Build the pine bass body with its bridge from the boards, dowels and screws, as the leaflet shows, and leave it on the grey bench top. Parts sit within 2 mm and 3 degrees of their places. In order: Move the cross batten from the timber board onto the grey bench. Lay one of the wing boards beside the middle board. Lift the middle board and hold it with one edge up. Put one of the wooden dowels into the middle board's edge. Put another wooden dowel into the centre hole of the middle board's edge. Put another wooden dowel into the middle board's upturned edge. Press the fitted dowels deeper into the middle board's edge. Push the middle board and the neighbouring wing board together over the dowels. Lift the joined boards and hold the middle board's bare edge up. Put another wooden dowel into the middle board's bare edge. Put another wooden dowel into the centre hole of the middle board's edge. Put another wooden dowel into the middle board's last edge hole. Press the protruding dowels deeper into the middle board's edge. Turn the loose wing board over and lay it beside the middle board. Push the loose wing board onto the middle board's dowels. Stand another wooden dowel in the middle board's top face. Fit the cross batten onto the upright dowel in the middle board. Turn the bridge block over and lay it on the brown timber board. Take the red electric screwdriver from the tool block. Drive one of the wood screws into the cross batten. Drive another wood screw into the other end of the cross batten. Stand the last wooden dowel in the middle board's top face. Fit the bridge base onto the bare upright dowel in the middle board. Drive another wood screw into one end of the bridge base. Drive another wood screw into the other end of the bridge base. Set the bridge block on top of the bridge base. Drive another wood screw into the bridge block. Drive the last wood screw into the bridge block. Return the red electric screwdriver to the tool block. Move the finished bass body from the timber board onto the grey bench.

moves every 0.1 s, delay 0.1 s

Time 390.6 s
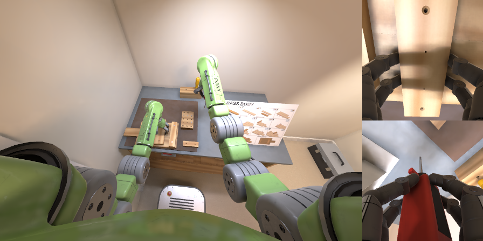C556 R539640391518596519439496579011t520489644i518516645m482526646r482478645e539596304 L462687352500600500400500502057t519537646i518465646m482465646r482537646e453622274

Ri506460474m506456476r506544473 L499493499
Ri506460474m506456476r506544473 L496491500
Ri506460474m506456476r506544473 L491490500500501500500
Ri506460474m506456476r506544473 L486491500500502500500
Ri506460474m506456476r506544473 L482493500500502500500
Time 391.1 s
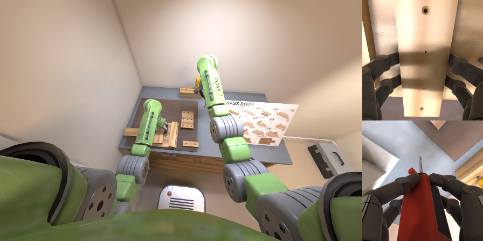C556 R539640391518596519439496579011t520489644i518516645m482526646r482478645e539596304 L460684352500600500400500502057t519537646i518465646m482465646r482537646e453621274

Ri506460474m506456476r506544473 L479496500500503500500
Ri506460474m506456476r506544473 L481498500
Ri506460474m506456476r506544473 L485499500500502501500
Ri506460474m506456476r506544473 L492499500
Ri506460474m506456476r506544473
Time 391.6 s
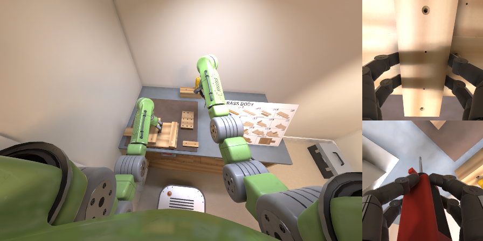C556 R539640391518596519439496579011t520489644i518516645m482526646r482478645e539596304 L450682353500600500400500506057t519537646i518465646m482465646r482537646e451621275

Ri506460474m506456476r506544473
Ri506460474m506456476r506544473
Ri506460474m506456476r506544473 L500498498
Ri506460474m506456476r506544473 L495499498
Ri506460474m506456476r506544473 L489499497
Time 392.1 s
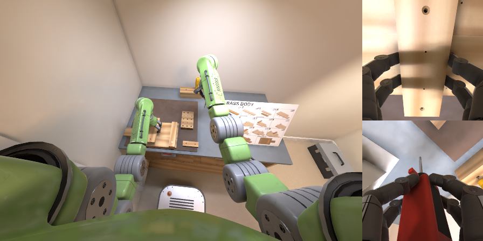C556 R539640391518596519439496579011t520489644i518516645m482526646r482478645e539596304 L449682353499600500400499507057t519537646i518465646m482465646r482537646e450621275

Ri506460474m506456476r506544473 L484499495
Ri506460474m506456476r506544473 L480499494
Ri506460474m506456476r506544473 L480500494
Ri506460474m506456476r506544473 L482501495
Ri506460474m506456476r506544473 L487501496
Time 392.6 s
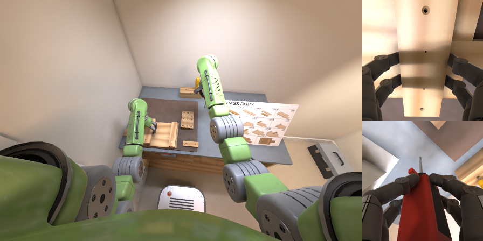C556 R539640391518596519439496579011t520489644i518516645m482526646r482478645e539596304 L441682351500600500400500507057t519537646i518465646m482465646r482537646e448622273

Ri506460474m506456476r506544473 L492501497
Ri506460474m506456476r506544473
Ri506460474m506456476r506544473
Ri506460474m506456476r506544473
Ri506460474m506456476r506544473
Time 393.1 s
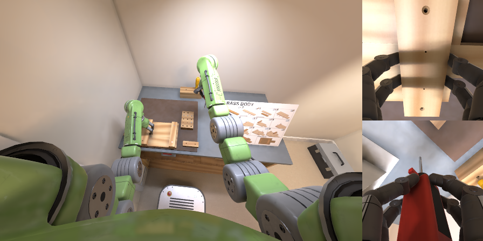C556 R539640391518596519439496579011t520489644i518516645m482526646r482478645e539596304 L437683350499600500400499507057t519537646i518465646m482465646r482537646e447622273

Ri506460474m506456476r506544473 L500499498
Ri506460474m506456476r506544473 L500499498500499500500
Ri506460474m506456476r506544473 L500500499
Ri506460474m506456476r506544473 L500501499
Ri506460474m506456476r506544473
Ri506460474m506456476r506544473 L501501498
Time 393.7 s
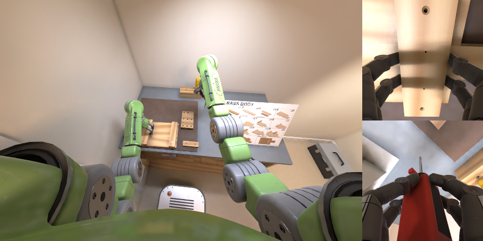C556 R539640391518596519439496579011t520489644i518516645m482526646r482478645e539596304 L436684350499600500400499506057t519537646i518465646m482465646r482537646e447622273

Ri506460474m506456476r506544473 L501501498
Ri506460474m506456476r506544473 L501502498500500499500
Ri506460474m506456476r506544473 L500504498
Ri506460474m506456476r506544473 L500504497
Ri506460474m506456476r506544473 L500504496
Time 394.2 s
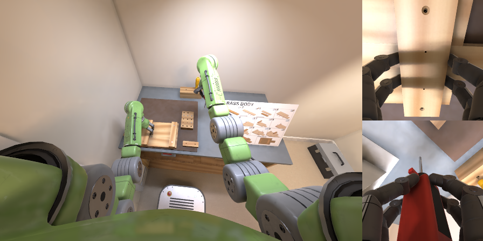C556 R539640391518596519439496579011t520489644i518516645m482526646r482478645e539596304 L437685350500600500400500506057t519537646i518465646m482465646r482537646e447623273

Ri506460474m506456476r506544473
Ri506460474m506456476r506544473 Le499504503
Ri506460474m506456476r506544473 L500503496499500500500
Ri506460474m506456476r506544473
Ri506460474m506456476r506544473
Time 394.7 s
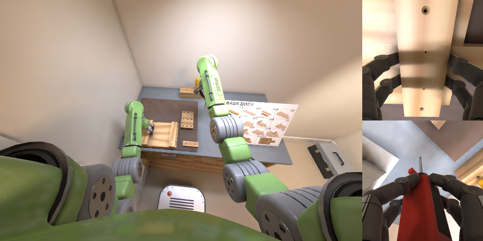C556 R539640391518596519439496579011t520489644i518516645m482526646r482478645e539596304 L437685350500600500400500506057t519537646i518465646m482465646r482537646e447623273

Ri506460474m506456476r506544473 L500505496
Ri506460474m506456476r506544473 L500508495
Ri506460474m506456476r506544473 L500510494498500500500
Ri506460474m506456476r506544473 L500512494
Ri506460474m506456476r506544473 L500513493
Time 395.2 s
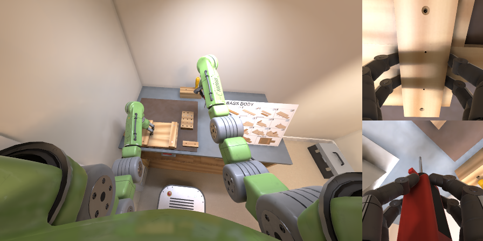C556 R539640392518596519439496579011t520489644i518516645m482526646r482478645e539596305 L436687350500600500400500506057t519537646i518465646m482465646r482537646e447624274

Ri506460474m506456476r506544473 L501514492498501499500
Ri506460474m506456476r506544473 L501516492
Ri506460474m506456476r506544473 L501517491497500499500
Ri506460474m506456476r506544473 L501518491
Ri506460474m506456476r506544473 L501519491
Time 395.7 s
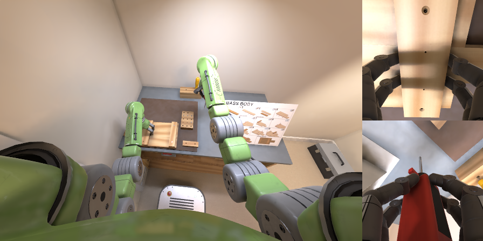C556 R539640392518596519439496579011t520489644i518516645m482526646r482478645e539596306 L436687351500600499400500506057t519537646i518465646m482465646r482537646e447624275

Ri506460474m506456476r506544473
Ri506460474m506456476r506544473
Ri506460474m506456476r506544473
Ri506460474m506456476r506544473
Ri506460474m506456476r506544473
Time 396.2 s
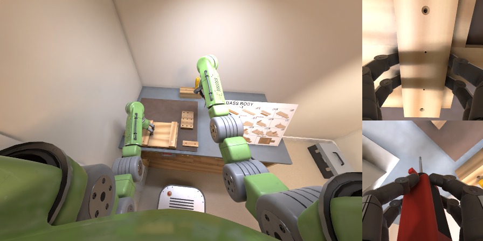C556 R539640392518596519439496579011t520489644i518516645m482526646r482478645e538596306 L436687351500600500400500506057t519537646i518465646m482465646r482537646e447624275

Ri506460474m506456476r506544473
Ri506460474m506456476r506544473
Ri506460474m506456476r506544473 L500516491t500473492i500541485m500540485r500459486
Rt496525485i506460474m506456476r506544473 L500512493498500500500t500477494i500535489m500535489r500464490
Ri506460474m506456476r506544473 L500507495499500500500t500480496i500531491m500531491r500468492
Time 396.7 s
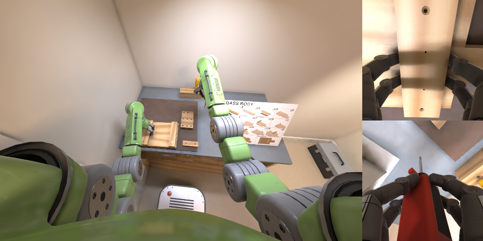C556 R539640392518596519439496579011t520489644i518516645m482526646r482478645e538596306 L436687351500600499400500506057t518538646i518465646m482465646r482537646e447624275

Ri506460474m506456476r506544473 L500504496t500482497i500528493m500528493r500471493
Ri506460474m506456476r506544473 L500502497500500500500t500484497i500526494m500526494r500473494
Ri506460474m506456476r506544473 L500500497t500485498i500525495m500524495r500475495
Ri506460474m506456476r506544473 Li500523495m500523495r500476495
Ri506460474m506456476r506544473 Lt500486498r500477495
Ri506460474m506456476r506544473 L500500498i500522495m500522495r500477496
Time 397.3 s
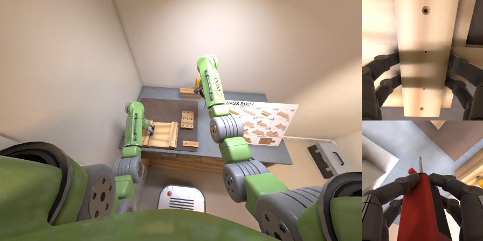C556 R539640391518596519439496579011t519489644i518516645m482526646r482478645e539596304 L437687350500600500400500506058t518538646i518465646m482465646r482538646e447624273

Ri506460474m506456476r506544473 Lt500487498r500478496
Ri506460474m506456476r506544473 Li500520496m500520496r500479496
Ri506460474m506456476r506544473 Lt500494500i500510499m500510499r500490499
Ri506460474m506456476r506544473 Lt500501500i500500501m500500501r500499500
Ri506460474m506456476r506544473 Li500499500m500499500r500501500
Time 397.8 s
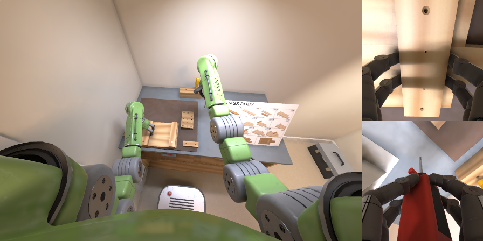C556 R539640391518596519439496579011t519489644i518516645m482526646r482478645e539596304 L437687350500600500400500506059t518539646i518464647m482464646r482538646e447624273

Ri506460474m506456476r506544473 L500501498t500501500i500499500m500499500r500501500
Ri506460474m506456476r506544473 Lt500502500i500498500m500498500r500502500
Ri506460474m506456476r506544473 Lt500503500i500497500m500497500r500503500
Ri506460474m506456476r506544473 Lt500505500i500492500m500492500r500505500
Ri506460474m506456476r506544473 Lt500503500i500491500m500491500r500503500
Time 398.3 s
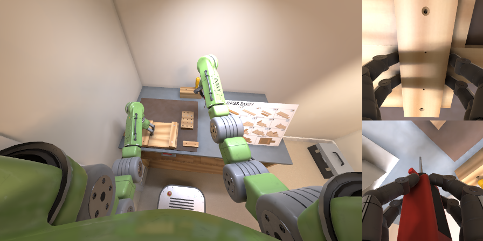C556 R539640391518596519439496579011t519489644i518516645m482526646r482478645e539596305 L437687350500600500400500506065t518542646i518461647m482461646r482542646e447624273

Ri506460474m506456476r506544473 Li500491500m500491500r500502500
Ri506460474m506456476r506544473 Lr500502500
Ri506460474m506456476r506544473 L500499499i500496500m500496500
Ri506460474m506456476r506544473 L500496499
Ri506460474m506456476r506544473 L500490499i500501500m500499500
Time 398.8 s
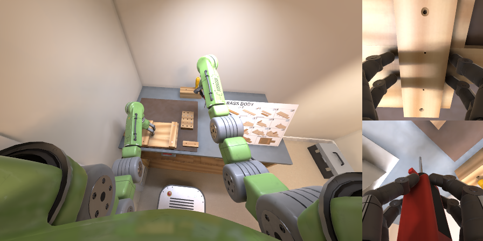C556 R539640392518596519439496579011t519489644i518516645m482526646r482478645e539596305 L436687350500600499400500506077t518545646i518452647m482452646r482545646e447624273

Ri506460474m506456476r506544473 L501484499i500503500m500503500r500500501
Ri506460474m506456476r506544473 L501479499i500504500
Ri506460474m506456476r506544473 L501475498m500503500r500499500
Ri506460474m506456476r506544473 L508478499500502500500
Ri506460474m506456476r506544474 L520487502500506500500m500501500
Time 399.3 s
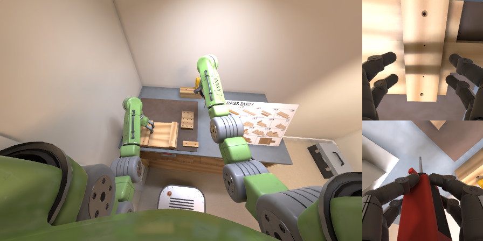C556 R539640391518596519439496579011t519489644i518516645m482526646r482478645e539596305 L437677350500600500400500506074t518545646i518455647m482455646r482545647e447621273

Ri506460474m506456476r506544474 L535493502500510500500
Ri506460474m506456476r506544473 L548493501500513499500
Ri506460474m506456476r506544473 L554492498500514499500
Ri506460474m506456476r506544473 L555491495500515500500
Ri506460474m506456476r506544473 L555491493500515500500
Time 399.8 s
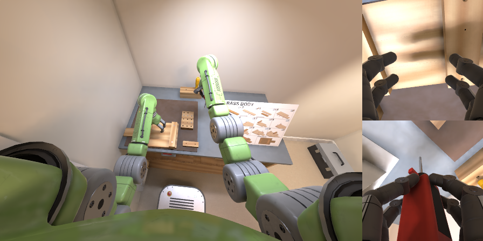C556 R539640391518596519439496579011t519489644i518516645m482526646r482478645e539596304 L459673350500600500404500527073t518545646i518455647m482455646r482544647e452618273

Ri506460474m506456476r506544474 L555491493500515499500
Ri506460474m506456476r506544474 L552492494500515499500
Ri506460474m506456476r506544473 L546493495499513499500
Ri506460474m506456476r506544473 L537494497499510499500
Ri506460474m506456476r506544473 L528495498500508499500
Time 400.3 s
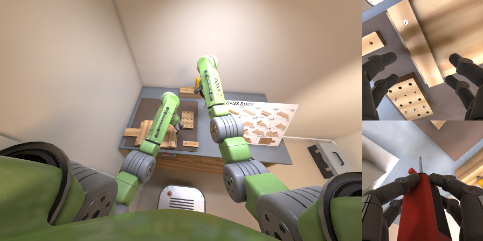C556 R539640391518596519439496579011t519489644i518516645m482526646r482478645e539596305 L486669348499600499414500551073t518545646i518455647m482455646r482544647e460616276

Ri506460474m506456476r506544473 L517497498500505499500
Ri506460474m506456476r506544473 L507498499
Ri506460474m506456476r506544473
Ri506460474m506456476r506544473 Le500505501
Ri506460474m506456476r506544473
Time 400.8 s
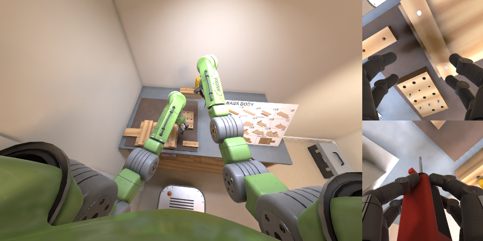C556 R539640391518596519439496579011t519489644i518516645m482526646r482478645e539596305 L492668348500600499417500556073t518545646i518455647m482455646r482544647e463615277

Ri506460474m506456476r506544473
Ri506460474m506456476r506544473
Ri506460474m506456476r506544473
Ri506460474m506456476r506544473
Ri506460474m506456476r506544473 L499499498
Ri506460474m506456476r506544473
Ri506460474m506456476r506544473
Ri506460474m506456476r506544473
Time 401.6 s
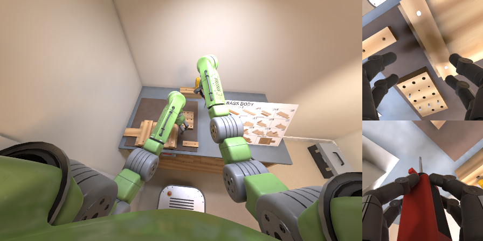C556 R539640391518596519439496579011t519489644i518516645m482526646r482478645e539596305 L492668348500600499417501556073t518545646i518455647m482455646r482544647e462615277

Ri506460474m506456476r506544473
Ri506460474m506456476r506544473 B499500501
Ri506460474m506456476r506544473 B497501508
Ri506460474m507456476r506544473 B495502520
Ri506460474m507456476r506544473 B491503534
Ri506460474m507456476r506544473 B488504547
Ri506460474m507456476r506544473 B485505558
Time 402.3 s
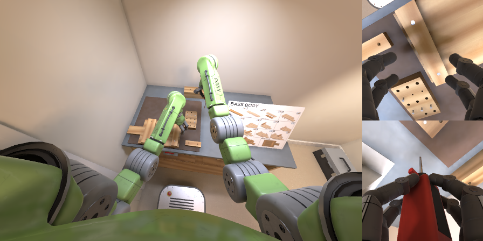C556 R539640391518597519439496579011t519489644i518516645m482526646r482478645e538596304 L491668348500600499417500556073t518545646i518455647m482455646r482544647e461615276

Ri506460474m507456476r506544473 B483505566
Ri506460474m507456476r506544473 B481505572
Ri506460474m507456476r506544473 B480505575
Ri506460474m507456476r506544473 B480506576
Ri506460474m507456476r506544473 B481506574
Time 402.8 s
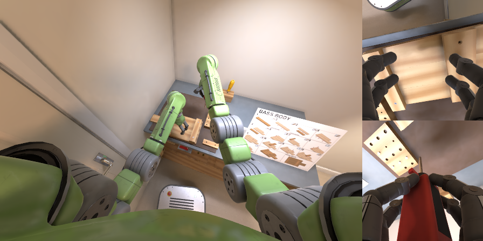C556 R539640391518596519439496579011t519489644i518516645m482526646r482478645e539596304 L492668348500600499417501556073t518545646i518455647m482455646r482544647e463615277

Ri506460474m507456476r506544473 B483505569
Ri506460474m507456476r506544473 B484504562
Ri506460474m507456476r506544473 B486504552
Ri506460474m507456476r506544473 B489504541
Ri506460474m507456476r506544473 B493503528
